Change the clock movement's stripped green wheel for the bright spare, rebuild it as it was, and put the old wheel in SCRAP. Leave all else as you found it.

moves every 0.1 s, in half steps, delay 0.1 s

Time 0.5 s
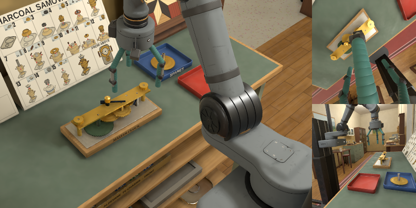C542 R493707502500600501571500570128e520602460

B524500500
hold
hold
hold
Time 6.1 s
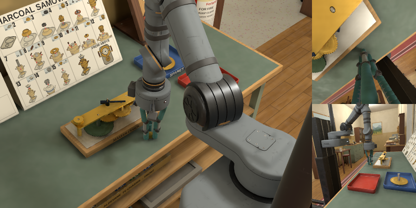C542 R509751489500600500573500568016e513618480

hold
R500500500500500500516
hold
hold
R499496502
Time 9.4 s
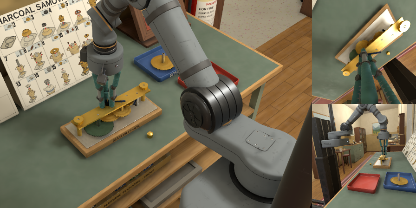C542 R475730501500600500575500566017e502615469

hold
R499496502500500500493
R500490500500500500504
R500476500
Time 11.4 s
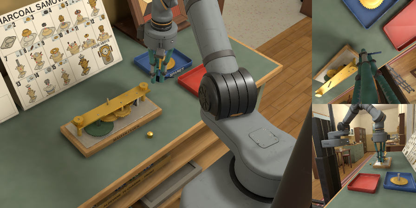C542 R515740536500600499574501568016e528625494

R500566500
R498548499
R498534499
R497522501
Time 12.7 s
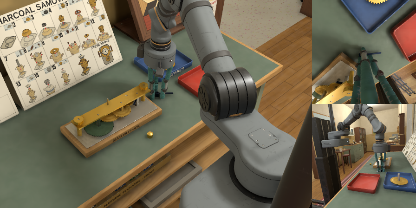C542 R515750536500600500573500568034e527633498

R500468500500506500500
R500456500500540500500
R500450500500578500508
R498446499500598500500
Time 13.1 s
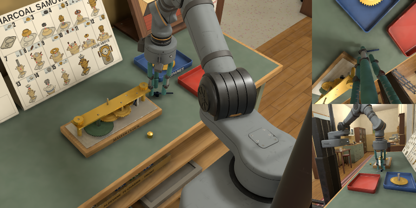C542 R515743537500600500586500552034e528627495

R498442499498604499500
R498440496498604499500
R494440491500604500500
R483448482500606500500
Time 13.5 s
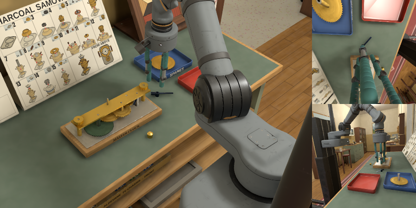C542 R514730536500600500597500476042e527620489

R477458473498606499500
R471470468498604499500
R469480467498604499500
R471490468498606499500
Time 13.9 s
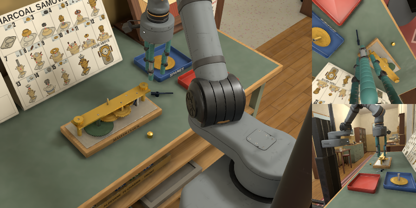C542 R508721529500600500543500410042e523615481

R476498472500606500500
R481504478500604500500
R485506483500604500500
R491508489498606499500
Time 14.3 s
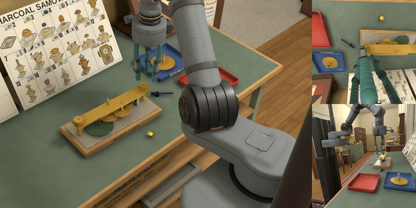C542 R504721524500600500475500403042e519615477

R494508494498598499500
R498506499500560500500
R500502500500522500500
hold
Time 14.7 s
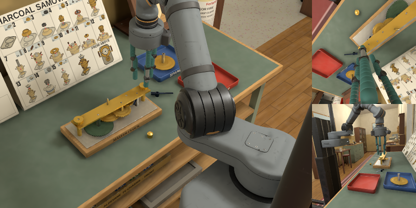C542 R503723523500600500426500432042e517617476

hold
R501516498500508500500
R501530498500514500500
R501532498500510500500
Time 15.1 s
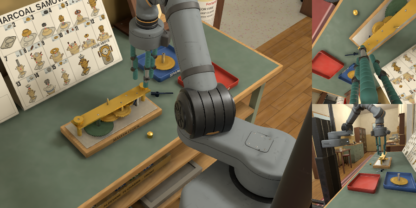C542 R503726523500600500422500437042e517619477

R500526500500504500479
R500516500
hold
R500500500
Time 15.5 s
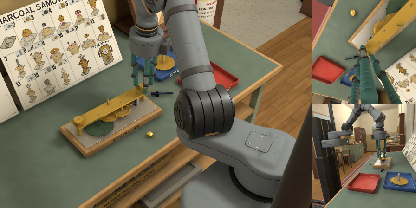C542 R503730523500600499421500438029e517621478

hold
hold
hold
R500500500500500500493
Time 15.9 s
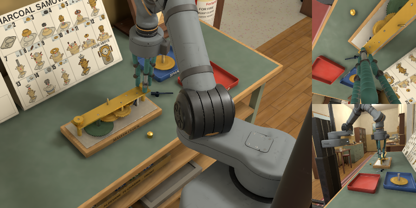C542 R503730523500600500421500438026e517621478

R500500500500500500504
hold
hold
R500500500500450500500
R500500500502400501500
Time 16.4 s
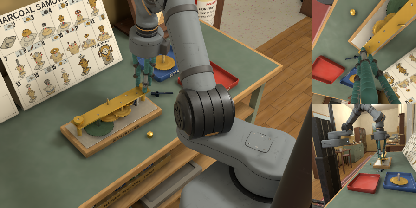C542 R503730523500600500424500435025e517620478

R500500500502384501500
R500500500500384500500
R500500500500382500500
R500500500500382500500
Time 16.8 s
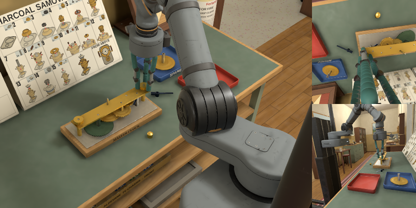C542 R503730523500600500512500401025e518618480

R500500500500382500500
R502500501500382500500
R502500501502382501500
R502500501502382501500
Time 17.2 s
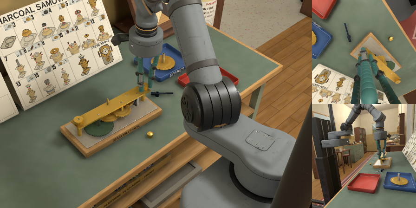C542 R503730523500600500585500447025e519617481

R502500501500382500500
R502500501500382500500
R502500501501382498500
R502500501501382498500
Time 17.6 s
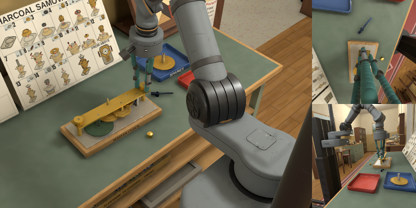C542 R503730523500600500598500522025e520616483

R502500501500382500500
R502500501500382500500
R503500502500382500500
R502500501500384500500
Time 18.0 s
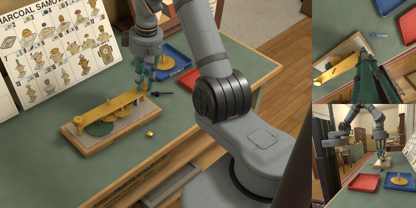C542 R503729523500600500534500594025e522615484

R502500501500382500500
R502500501500382500500
R502500501502382501500
R501500503502382501500
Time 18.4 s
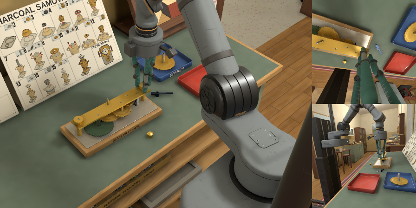C542 R503729523500600500448500586025e523615485

R501500503500382500500
R501500503500390500510
R501500503500432500509
R502500501500476500500
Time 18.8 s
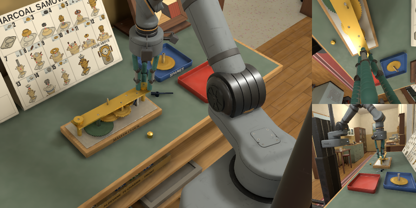C542 R504729523500600500404500529032e525615486

hold
R500500500500510500500
R499500502500550500500
R499500502500594500500
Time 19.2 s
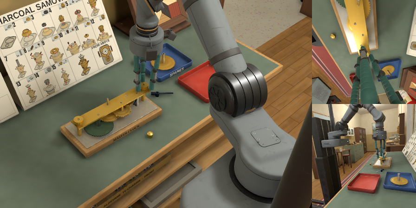C542 R504729523500600500406500534034e525615486

R498500499500614500500
R499500497500618500500
R500500500500618500500
R500500500500618500500
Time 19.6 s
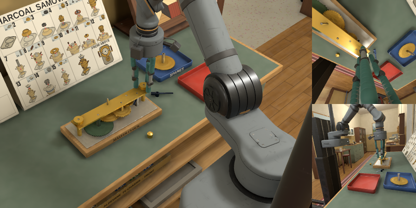C542 R503729523500600500464500593034e523615485

R500500500500618500500
R500500500498618499500
R500500500498618499500
R500500500500616500500
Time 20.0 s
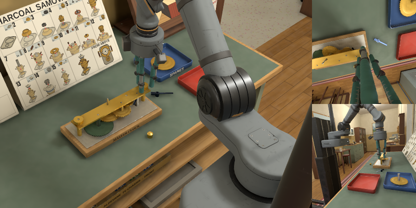C542 R504729523500600500559500581034e522615484

R500500500500618500500
R500500500500618500500e487506487
R500500500501618498500
R498500499501618498500
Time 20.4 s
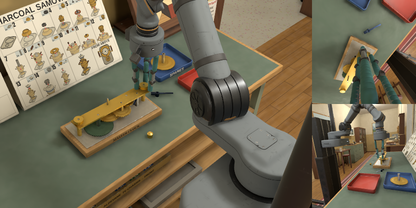C542 R503729523500600500600500505035e519616482

R500500500500618500500
R502500501500618500500
R500500500500616500500
R498500499500616500500
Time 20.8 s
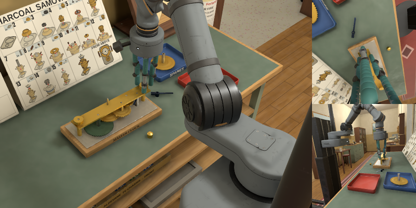C542 R504729523500600500567500426034e518617480

R500500500500618500500
R502500501500618500500
R499500502500618500500
R498500499498616499500
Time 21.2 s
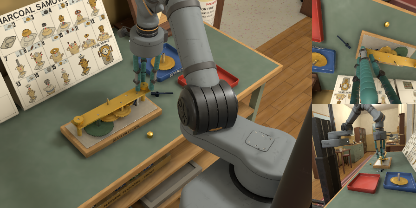C542 R504729523499600500484500401034e517619479

R500500500498618499500
R500500500501610498487
R500500500501568498500
R500500500500524500500
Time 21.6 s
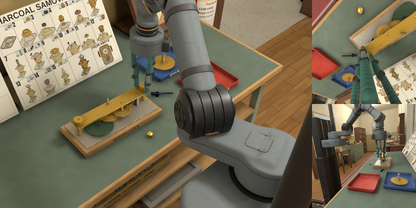C542 R503729523500600500424500435030e516621477

hold
hold
R502500501500498500493
R502500501500490500504
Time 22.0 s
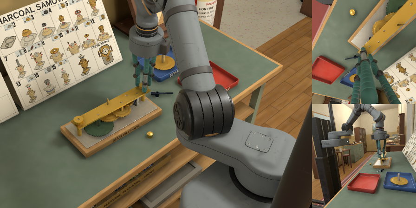C542 R503729523500600500421500439026e517621477

R502500501501450498500
R502500501501406498500
R502500501500386500500
R502500501500382500500
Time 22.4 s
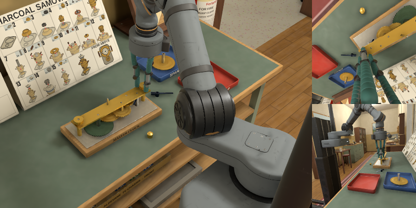C542 R503729523500600500468500405025e517619479

R502500501500382500500
R502500501500382500500
R502500501500382500500
R502500501500382500500
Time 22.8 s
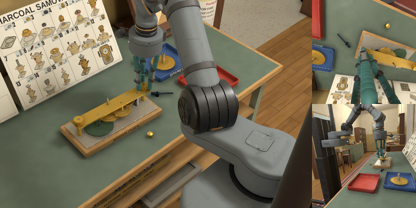C542 R503729523500600500544500410025e518618480

R502500501500382500500
R502500501500382500500
R503500502500382500500
R503500502500382500500
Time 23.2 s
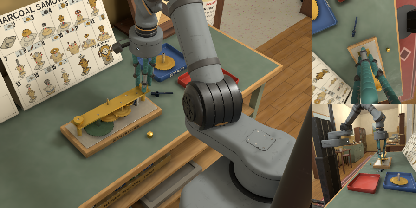C542 R503729523500600500597500477025e519616482

R502500501500382500500
R501500503500380500500
R501500503500380500500
R501500503500382500500
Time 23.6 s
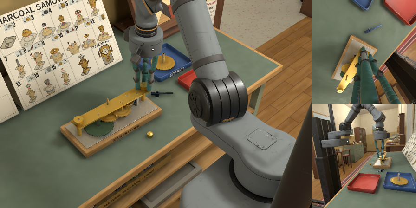C542 R503729523500600500571500570025e520615483

R501500503500382500500
R501500503500382500500
R501500503500382500500
R501500503500380500500
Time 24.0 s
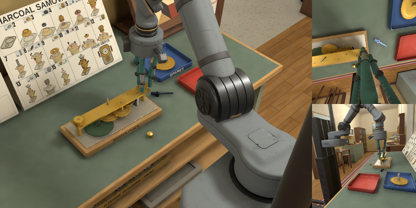C542 R503729523500600500491500600025e522615485

R501500503500380500500
R502500501500382500500
R500500500500382500500
R500500500500390500510
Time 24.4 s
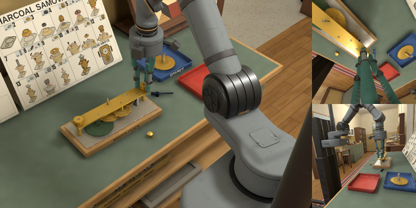C542 R503729523500600500417500555025e524615486

R500500500500430500509
hold
hold
hold
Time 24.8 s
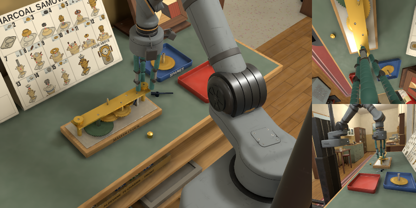C542 R503729523500600500404500527035e525615486

R500500500
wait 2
R500500500500548500500
R500500500500598500500
R500500500500618500500
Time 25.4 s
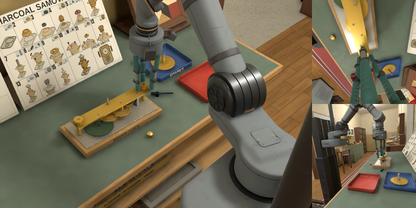C542 R504729523500600500414500550034e524615486

R500500500500618500500
R500500500500618500500
R500500500500618500500
R500500500500618500500
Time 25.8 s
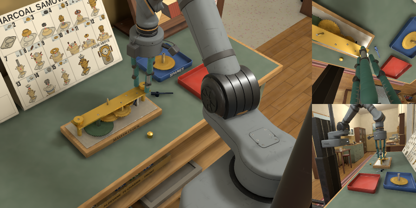C542 R504729523500600500496500600034e523615485

R500500500500618500500
R500500500500618500500
R500500500500618500500
R500500500500616500500
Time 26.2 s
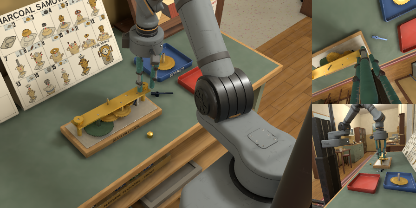C542 R504729523500600500568500574034e521615484

R500500500500616500500
R500500500500618500500
R500500500500618500500
R500500500500618500500
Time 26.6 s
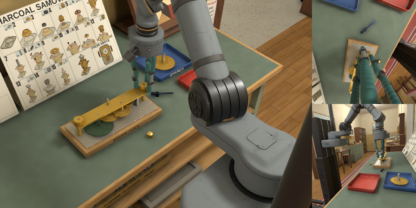C542 R504729523500600500599500483034e520616482

R500500500500618500500
R500500500500618500500e490510486
R500500500500616500500
R498500499500616500500
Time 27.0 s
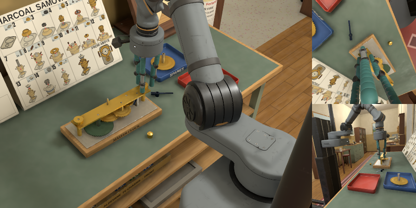C542 R504729523499600500549500413035e518618480

R500500500501618498500
R501500503501618498500
R498500499500618500500
R498500499500618500500
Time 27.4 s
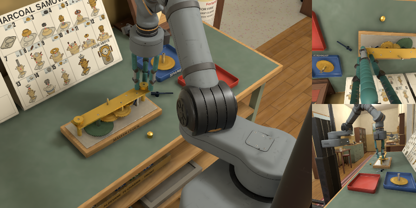C542 R504729523500600500473500404034e517619478

R500500500500610500487
R500500500500568500500
hold
R500500500500502500500
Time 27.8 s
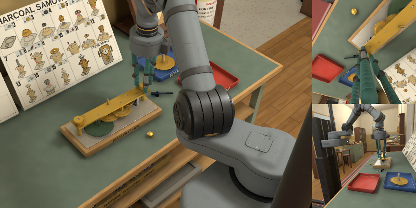C542 R503729523500600500421500439027e517620477

R501500503
R501500503500500500493
R501500503500492500500
R501500503500450500500
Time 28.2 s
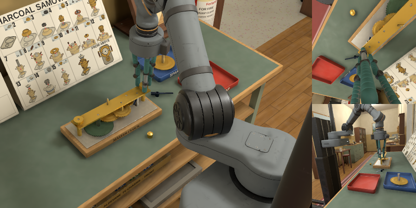C542 R503729523500600500421500438025e517620477

R501500503501406498500
R501500503501384498500
R501500503500380500500
R501500503500380500500
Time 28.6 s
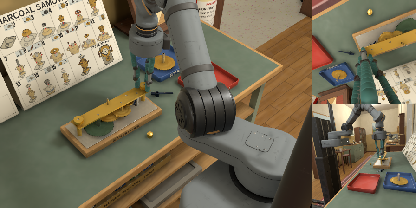C542 R503729523500600500478500402025e517619479

R501500503500380500500
R501500503500380500500
R501500503500382500500
R501500503500380500500
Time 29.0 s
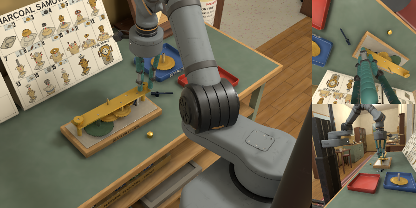C542 R503729523500600500570500429025e518617481

R500500500500380500500
R500500500500380500500
R500500500500380500500
R500500500500382500500
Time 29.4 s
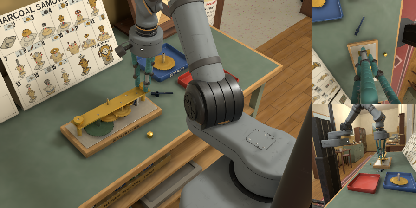C542 R503729523500600500600500500025e519616482

R502500501500384500500
R502500501500382500500
R502500501500382500500
R502500501500382500500
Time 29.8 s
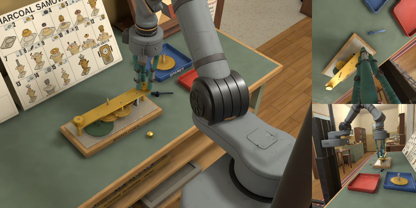C542 R503729523500600500563500578025e521615484

R502500501500382500500
R502500501500382500500
R502500501500382500500
R502500501500382500500
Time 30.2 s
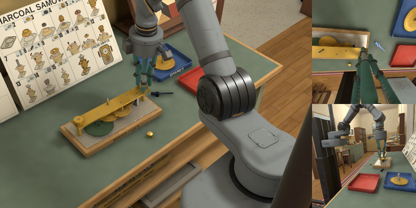C542 R503729523500600500479500598025e523615485

R502500501500382500500
R502500501500382500500
R502500501500392500510
R502500501500432500509
